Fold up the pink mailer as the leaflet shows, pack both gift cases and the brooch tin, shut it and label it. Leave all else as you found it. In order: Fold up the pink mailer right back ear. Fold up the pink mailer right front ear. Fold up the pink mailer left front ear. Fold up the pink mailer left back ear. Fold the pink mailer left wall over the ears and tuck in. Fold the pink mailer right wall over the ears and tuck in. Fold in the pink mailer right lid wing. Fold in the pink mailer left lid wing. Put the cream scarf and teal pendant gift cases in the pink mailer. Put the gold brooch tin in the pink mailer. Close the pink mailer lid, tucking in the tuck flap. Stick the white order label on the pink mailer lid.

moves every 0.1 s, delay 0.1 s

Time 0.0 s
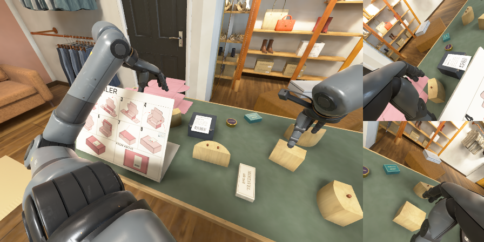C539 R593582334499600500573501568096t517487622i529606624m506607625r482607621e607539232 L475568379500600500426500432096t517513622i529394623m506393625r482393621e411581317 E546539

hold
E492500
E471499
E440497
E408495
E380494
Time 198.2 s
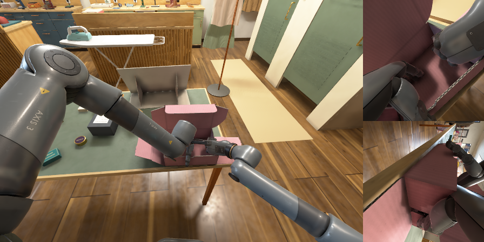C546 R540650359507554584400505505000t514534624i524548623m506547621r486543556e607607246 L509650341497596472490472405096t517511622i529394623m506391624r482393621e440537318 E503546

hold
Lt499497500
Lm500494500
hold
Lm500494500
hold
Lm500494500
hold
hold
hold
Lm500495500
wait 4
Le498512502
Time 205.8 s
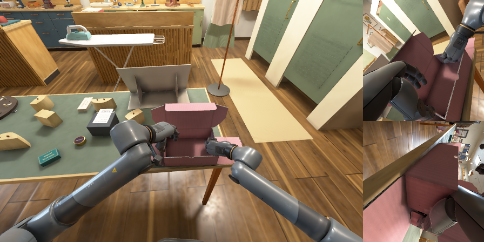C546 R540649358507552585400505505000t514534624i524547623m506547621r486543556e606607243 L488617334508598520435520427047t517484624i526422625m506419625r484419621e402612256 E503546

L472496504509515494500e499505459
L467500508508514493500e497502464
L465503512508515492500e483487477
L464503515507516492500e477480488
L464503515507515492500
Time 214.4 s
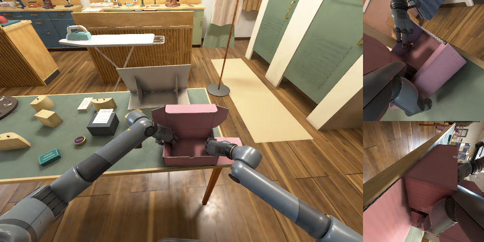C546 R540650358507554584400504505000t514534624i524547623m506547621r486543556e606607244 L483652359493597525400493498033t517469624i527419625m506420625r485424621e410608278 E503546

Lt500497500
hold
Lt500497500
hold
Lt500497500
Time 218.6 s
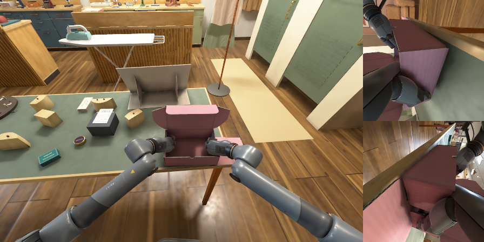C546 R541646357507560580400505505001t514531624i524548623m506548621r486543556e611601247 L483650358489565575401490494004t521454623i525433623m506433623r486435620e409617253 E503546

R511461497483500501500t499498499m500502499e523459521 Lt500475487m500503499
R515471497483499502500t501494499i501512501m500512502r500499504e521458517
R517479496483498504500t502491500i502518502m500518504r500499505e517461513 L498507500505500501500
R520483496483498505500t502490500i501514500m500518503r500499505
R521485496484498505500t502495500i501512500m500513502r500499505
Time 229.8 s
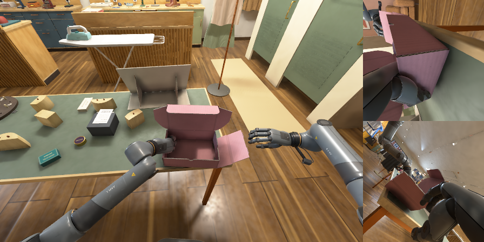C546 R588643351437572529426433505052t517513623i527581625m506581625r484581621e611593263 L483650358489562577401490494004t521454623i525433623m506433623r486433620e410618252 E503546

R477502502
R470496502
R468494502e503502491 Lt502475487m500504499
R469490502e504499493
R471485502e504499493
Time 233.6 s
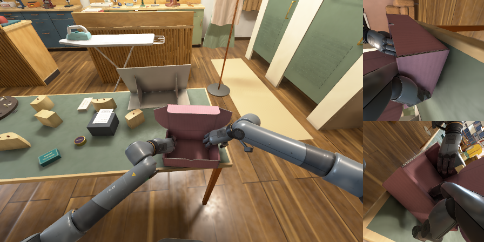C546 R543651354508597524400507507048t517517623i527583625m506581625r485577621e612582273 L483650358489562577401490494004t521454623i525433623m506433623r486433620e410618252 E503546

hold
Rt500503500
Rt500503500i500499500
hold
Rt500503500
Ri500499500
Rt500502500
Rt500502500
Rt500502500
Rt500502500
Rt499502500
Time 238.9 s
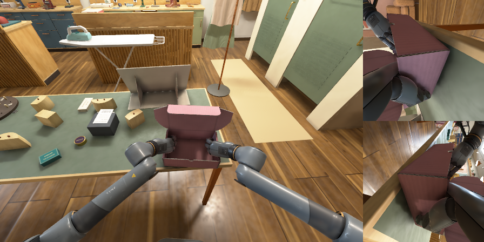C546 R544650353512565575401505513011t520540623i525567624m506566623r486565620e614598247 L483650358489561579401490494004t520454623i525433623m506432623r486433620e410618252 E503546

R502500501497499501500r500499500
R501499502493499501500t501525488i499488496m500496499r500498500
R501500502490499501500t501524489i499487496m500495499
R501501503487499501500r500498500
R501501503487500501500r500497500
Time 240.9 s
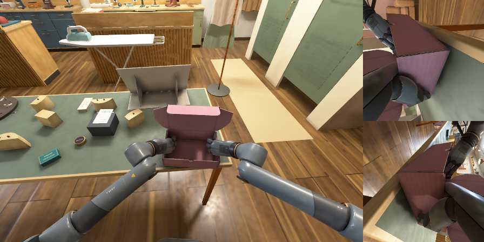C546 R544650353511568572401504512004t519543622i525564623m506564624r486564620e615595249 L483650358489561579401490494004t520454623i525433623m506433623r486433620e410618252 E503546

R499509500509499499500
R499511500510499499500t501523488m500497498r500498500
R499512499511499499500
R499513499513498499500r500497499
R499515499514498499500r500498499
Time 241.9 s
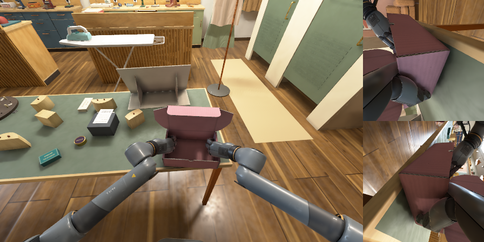C546 R544649353513562577401504514005t520541623i525562623m506563622r486563620e612600245 L483649358489561579401490494004t521454623i525433623m506433623r486433620e410618252 E503546

Rt501525488r500499500
R500514500510497500500r500501500 L498509502501501500500
R500508501506497500500 L499506501500506497500
R499501501503497500500r500499500 L499503500500509493500
R495499505503497501500r500498499 L494502502499507494500
R490498510503496501500 L488501505499504496500i499506499m500502500
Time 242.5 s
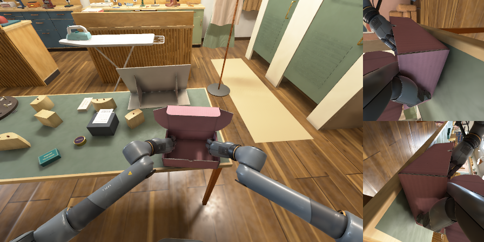C546 R544649352513566574401505513004t519542622i525563623m506563622r486563621e613598246 L483649357496563577400494499005t521456624i525435623m506434622r486434620e404614254 E503546

R487499512502496501500 L486501507499502497500t503473486
R487500512500496501500r500497499 L487501508498501498500i499507498
R488500511499496501500 L488501508498501498500m500503499
R488499511498497501500r500498500 L488500508498501498500
R487499510498497501500i499492497 L488500507497501498500i499508498
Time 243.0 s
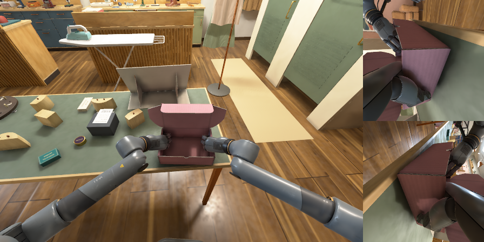C546 R537649358510567573401505509004t519542622i525563623m506564622r486563620e611597256 L476650361496567574400495498004t521455623i525434623m506434623r486434620e399609258 E503546

R487500510498497501500t502523489 L489499507497500499500
R492500506 L493499504
R497500501499499501500 Li499509497
hold
hold
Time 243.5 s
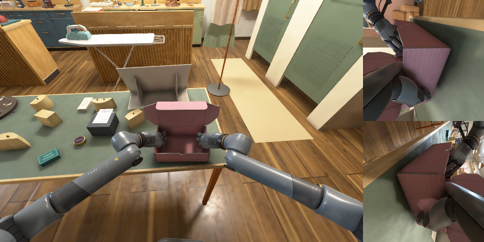C546 R533649362508569572400505507004t519542622i525563623m506564622r486564621e610596261 L472650363495569572400495498004t521455623i525434623m506434623r486434620e397607260 E503546

R500500500501499501500t501518492i500494498m500498500 L501500500501500499500t502480491i499506498m500502499r500501500
R499500501502499501500t500506498i500498499m500499500r500499500 L501500500502500499500t500493498i500502500m500501500
R499500501502499500500t500499500i500501500m500501500r500501500 L501500499502500499500t500501500i500499500m500499500r500499500
R499500501503498500500t500499500i500501500r500502500 L500500499502500499500t500501500i500499500
Rt500499499i500502500m500502500r500503500 L500501499503500500500t500501499i500498500m500498500r500498500
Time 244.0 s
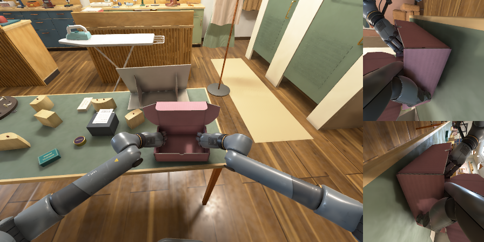C546 R533649362507567573400504506008t519540623i525564623m506564622r486564621e609597260 L472650363495568574400496497008t521457624i525433624m506433623r486434620e398608258 E503546

R500498500502499501500t500501499i500501500m500501500r500501500 L499498499t500498499i500501500m500499500r500499500
R500483495499500501500t500498499i500503500m500503500r500503500 L500484493499500500500t500501499i500497500m500497500r500497500e497498496
R500467488496500500500t499485501i501510501m500510501r499508500 L500468487496500499500t499513500i501490501m500491501r499491501
R500459484495500500500t498473500i501516501m500516501r499511500 L500460484495500499500t498522499i502484501m500485501r499488501
R501462484493501500500t498475500i502517501m500517501r499511500 L501461484494499500500t497515500i500495501m500496501r500497501
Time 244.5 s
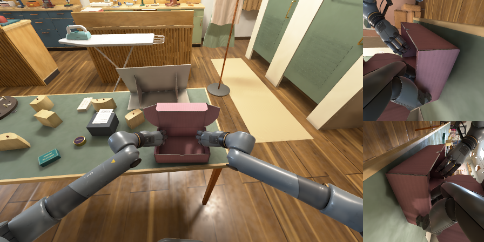C546 R533639359506569573400503505025t518531623i526572624m506572623r485571621e614590260 L472640359496569572400497497022t520465624i526426624m506426623r485427621e394605257 E503546

R506475490491505502500t499486500i501510500m500510501r499508500 L505476489493493498500t497511500i500495500m500495501r500496500
R512488496488510504500t500496500i500502500m500503501 L509492494492487495500t498510500i501492500m500492500r499492500
R515494498487512505500i500498500m500498500 L512500496492484494500t499512500i501487500m500487500r499487500
R516494497487513506500i500497500m500496500 L512500496492484494500i501492500m500492500r499492500
R516494496487513506500 L511499495492484494500i500498500m500498500r500498500
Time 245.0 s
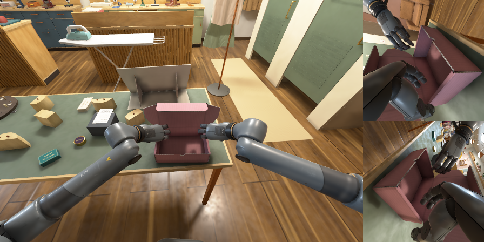C546 R538629354510582556402499519054t517512623i527583624m506583624r484581621e619582260 L476632354488579560402502478058t517486623i527411625m506411624r484413621e401611257 E503546

R515494497487513505500 L510499495492485494500i500503500m500502500r500502500
R515494498487513505500 L510500496492485494500i500504500m500504500r500504500
R515495498487512505500 L511500497492484494500i500504500m500504500r500504500
R516494497488512506500 L511500498492484494500i500504500m500505500
R516494497488512506500 L511501498493485493500i500504500e526513500
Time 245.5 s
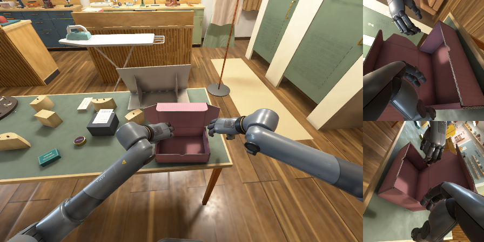C546 R546627351511594532409496542052t517512623i527581624m506581624r484581621e621577259 L481632351482589542414507450058t517489623i527414625m506414624r484416621e413618258 E503546

R515495498487513505500 L512502498495485492500
R514495501487513505500 L511503499497484492500
R513495504488512507500 L511503500498484491500
R512497507489512508500 L511504501497484491500
R511498512490512510500 L512504501497484492500
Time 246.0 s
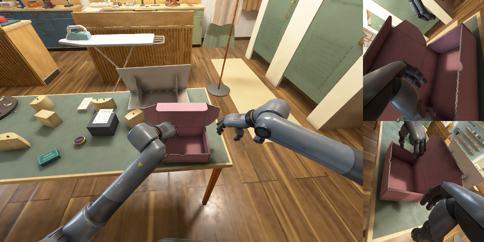C546 R554624351503600507422498563052t517512623i527581624m506581624r484581621e622574260 L487633351487595529434514426055t517489623i527417625m506417624r484417621e427624255 E503546

R509498517491512511500 L512504501497484492500
R507499519491512511500 L511505502498484491500e519504496
R507500519492512511500 L510505502498484491500e508501502
R507500519492512511500 L510507504497485491500e499498510
R507499519492512512500 L510510506496485491500e502498510
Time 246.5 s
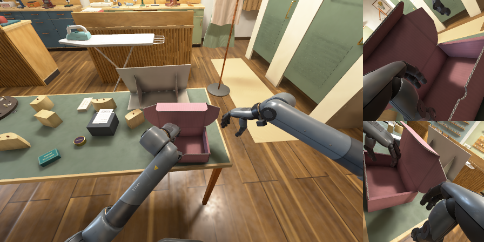C546 R558624359482598491439496579052t517512623i527581624m506581624r484581621e619577265 L494636351495598521462517409055t517489623i527417625m506417624r484417621e434626256 E503546

R507499519492512512500 L510514508495485490500e504498511
R507500519492512511500 L510517510494486491500t500503500i500497500m500497500r500497500e501497513
R506501519491512511500 L506528509491491495500t500508500i501493500m500493500r499493500e502497514
R504501519492512512500 L501538507488497499500
R502502520494512512500 L499537504490500501500
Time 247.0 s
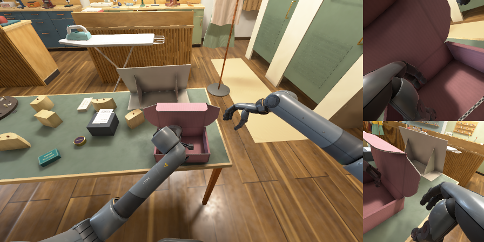C546 R561623370458589482460499592052t517512623i527581624m506581624r484581621e614581270 L499647355504600506486507401065t517494623i527412625m506412624r484412621e436624263 E503546

R500502522496512513500 L499527501
R497503522498512513500 L500516499498500500500
R495505523498513513500
R495507525497513514500 Lt500499501m500498502
R496507526497513514500
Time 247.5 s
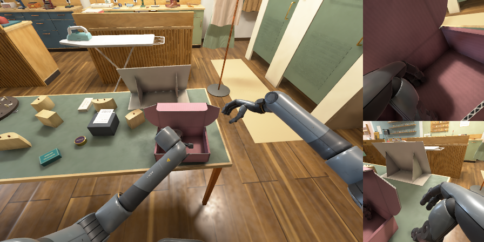C546 R559624382433574490482498598052t517512623i527581624m506581624r484581621e608587276 L499654357504600501486501401070t516497623i527411625m506412623r484410621e438624265 E503546

R495506525498513513500 Lm500497502
R495505522498512512500 Lm500496502
R497503514498507508500 Lt501498500
R499502507 Lt501498500m500495502
Lt501497500m500495503
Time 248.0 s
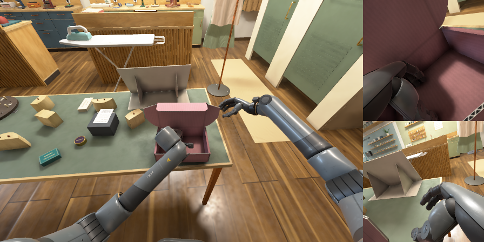C546 R556625392419558500501500600052t517512623i527581624m506581624r484581621e603591279 L499653357504600501486501401070t516497624i527410625m506412624r484410621e438624265 E503546

hold
Lm500494503
hold
R501503503 Lt501497501
R501503504 Lm500493502
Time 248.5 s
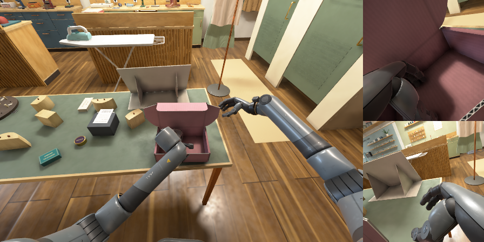C546 R556625392419559501501500600052t517512623i527581624m506581624r484581621e603591279 L499653357504600502486502401070t516497623i527410625m506412625r484410621e438624265 E503546

R501503504
hold
Lm500492502
hold
R495503502
R483506501
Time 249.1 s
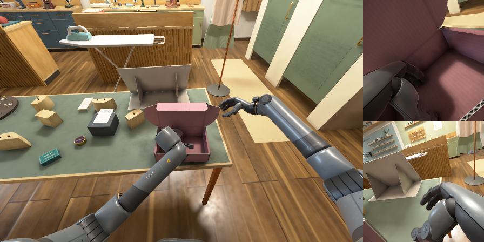C546 R557626393419559501501500600052t517512623i527581624m506581624r484581621e603591280 L499653357504600501486502401069t516496624i527410625m506411625r484410621e438624265 E503546

R473509499 Lt502497500m500491501
R469510497500499500500
R473510494
R485508487
R495505481e514500482 Lm500491502
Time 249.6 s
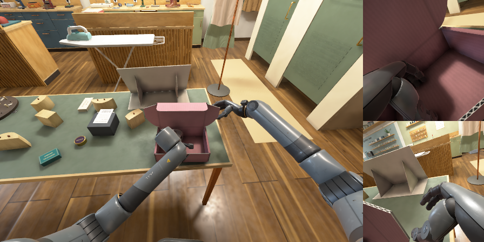C546 R543629389419559500499500600052t517512623i527581624m506581624r484581621e603594277 L499653357504600501486502401069t517496624i527410625m506411624r484410621e438624265 E503546

R497503479
R495502479 Lm500490502
R490500480t500498501
R486498482
R483495486t501494501
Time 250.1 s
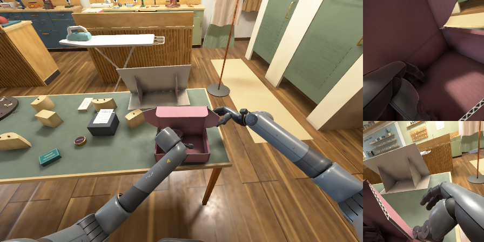C546 R540629377419559500500499600047t516517623i527581624m506581624r484581621e609594268 L499653357504600501486502401069t517496624i527410625m506411624r484410621e437624265 E503546

R480493490t502492501
R478492495 Lm500489501
R477491500t503494500
R478490504
R482492506t502503499i500495500m500496500r500496500
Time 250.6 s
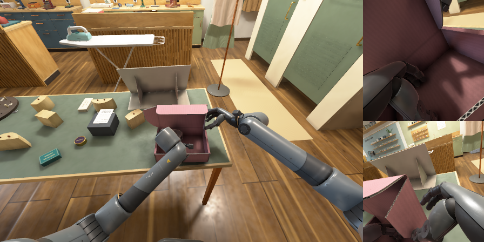C546 R529624373419559500500499600055t516509624i527581624m506581624r484581621e608596268 L499654357503600501486502401069t517496623i527410625m506410624r484410621e437624265 E503546

R490496506t501505500m500495500r500495500 Lm500489502
R496499506t501501500i500495500m500495500r500495500
R498501505i500496500m500495500r500495500
R498502505t501499500i500496500m500496500r500495500 Lt502498501
R498502506i500496500m500496500r500495500
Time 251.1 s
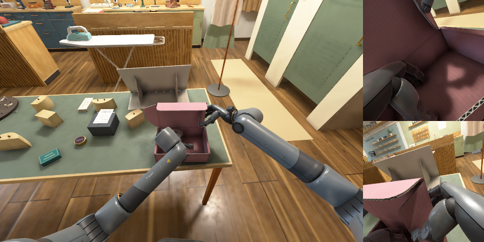C546 R525621374419559500499499600047t516510623i526575624m506574624r485574621e606596270 L499653357503600501486502401069t517496624i527410625m506410625r484410621e437624265 E503546

Ri500496500m500496500r500495500 Lt503499500
R499502505i500496500m500496500r500495500 Lm500488501
R499501506i500496500m500496500r500495500
R499501506i500496500m500496500r500495500
R498502505i500496500m500496500r500495500
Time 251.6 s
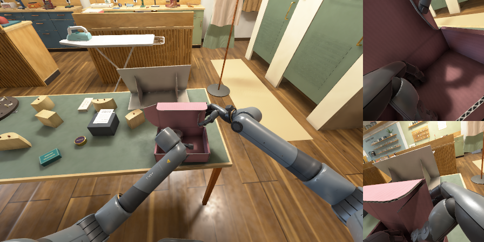C546 R524621375419559500499499600042t516509623i525568624m506568624r486566621e605596271 L499653357503600502486502401069t517496623i527410625m506410625r484410621e437624265 E503546

R498502505i500496500m500496500r500495500
R498501505i500496500m500496500r500495500
R498501505i500496500m500495500r500501500
R498501506i500501500m500495500 Lt503499501
R498501506t502513499i500497499m500499499r500498499
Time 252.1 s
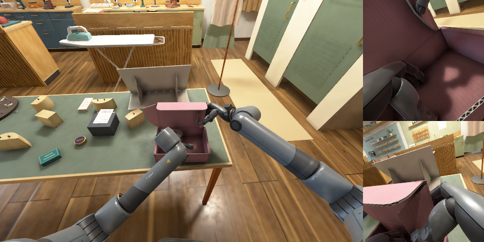C546 R523620376419559500500499600038t515508623i525563625m506562625r486562621e604596272 L499653357503600502486502401069t517496623i527410625m506410625r484410621e437624265 E503546

Rt503525497i499491497m500498498r500497499 Lt503500501
R500502504t503533494i499486495m500495497r500496499 Lm500487501
Rt502524495i499487495m500493497
Rt501518495i499483494m500491498r500498500
Rt500510497i499484495m500492499
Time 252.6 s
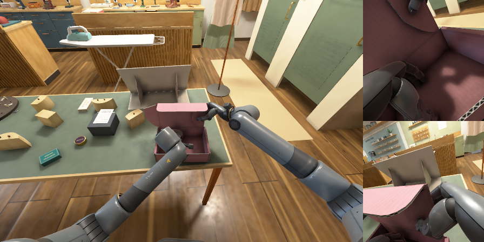C546 R522620377419559500499500600004t518535620i524555622m506556622r486559620e604596273 L499653357504600501486502401069t517496624i527410625m506411625r484410621e438624265 E503546

Rt500512497i499484495m500492499r500498500
Rt500510498i499487496r500499500 Lt503501500
Rt500510498m500494499
Rt500513497i499488496m500493499
Rt500515496i499487496m500492498r500499500
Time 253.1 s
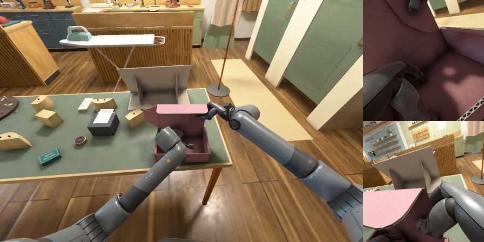C546 R523620377419559500500499600003t517531622i524550623m506551624r486557620e604596273 L499653357504600501486502401069t517496624i527410625m506410625r484410621e438624265 E503546

Rt501518494i499486494m500492496
Rt501522492i499485492m500491495r500498500 Lm500486501
Rt502524491i499485492 Lt503502500
Rr500498500
Rt501523491m500491495
Rr500498499
R502504502t501515496i499490496m500494497r500499500
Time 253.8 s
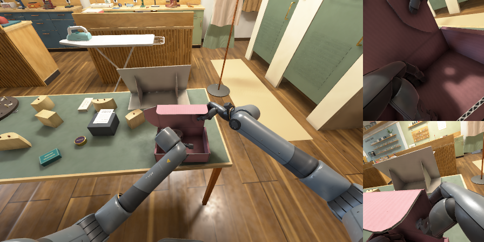C546 R523620377419559500500499600002t516531622i524549624m506550624r487554620e604596273 L499653357504600501486502401069t517496624i527410625m506410625r484410621e438624265 E503546

R506504499t500504499i500498499m500499499r500501500
R510504496t500499500i500501500m500501500
R514504496t500499500r500503500 Lt503502499
R516503497t500498500i500501499m500501499r500503500
R515502498t500499500i500501499m500500499r500503500
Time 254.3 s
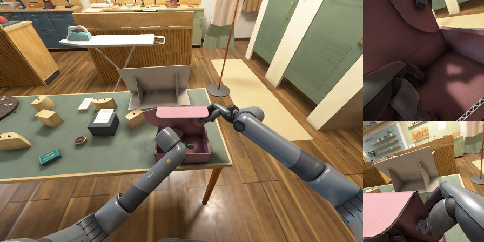C546 R527620374419559500500499600010t516527623i524553625m506555626r487557620e607595269 L499654357504600502486502401070t517497623i527410625m506410625r484410621e437624264 E503546

R514500500t500495500i501509500m500508500r499507501
R514500501t501489500i502516500m500515498r499509501e509491496 Lt501501501
R515500502t501484500i502523499m500520497r499514501 Lm500486500
R514500503t501491500i502520498m500514498r499513500
R514500503t500498500i501508500m500506500
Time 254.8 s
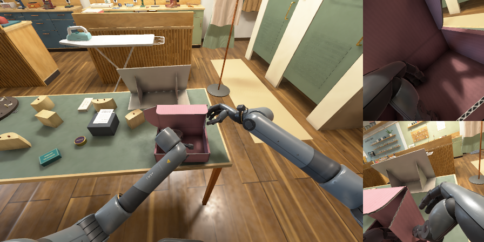C546 R535619373419559500500499600047t517513623i526577623m506575623r485572621e611591266 L499654357504600501486502401073t517497623i527410625m506406624r484410621e437624265 E503546

R513500502t500504500i500499501m500501501 Lm500491501
R513500502t500504500 Lm500492501
R513500503 Lt501500501m500493502
R512500503 Lm500494502
R507501503 Lm500492501
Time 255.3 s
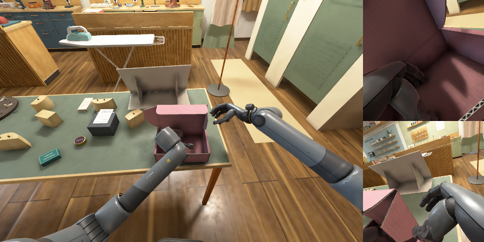C546 R542618372419559500500499600043t517517623i526576624m506576624r485576621e614589264 L499653357504600501486502401072t517497624i527410625m506406625r484410621e437624265 E503546

Lt500496500i500502500m500499500
Lt500490500i500505500m500502500
Lt500484499i499508500m500505500
hold
R500501502t500498500i500502500m500502500r500502500 Lt500485500m500506501r500505500
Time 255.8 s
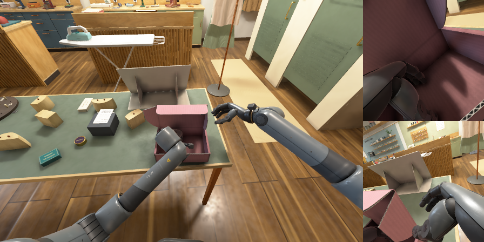C546 R542618372419559500500500600043t517517623i526576624m506576624r485576621e614589264 L499654357504600500486501401067t517495624i527417625m506406624r484410621e438624265 E503546

R505502487501500498500t500494500i501506500m500506500r499507500 L498499495503500500500t501477498i499509499m500510500r501507500
R511504466503499495500 L497477490510499499500t502469496i499514499m500514500r501507500
R514503451504498493500 L491457485515501496500t502473494i499514498m500513499
R513501445504498492500 L482451477514503493500t499513502i501494501m500504501r500502500
R503502451505498490500 L468462477508505491500i501489501e464497469
